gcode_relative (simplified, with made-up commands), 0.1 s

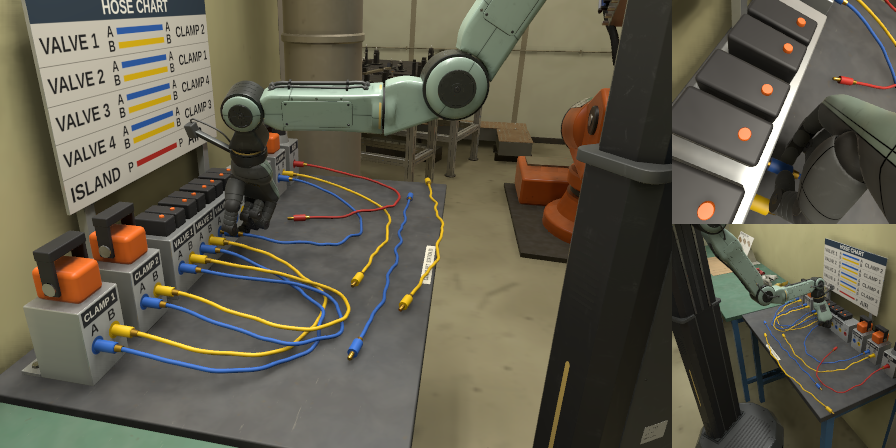R 350 512 41, -24 37 -90, 70 -58 -42, 0, tips 21 43 128, 24 69 131, 8 54 76, -13 51 67. Base. Camera -587 653 462, 86 -32 -39, -35 -94 0

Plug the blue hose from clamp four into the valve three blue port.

G91 G1 X2.0 Y2.5 Z0.5 A-0.3 B0.6 C-1.5 S0.0
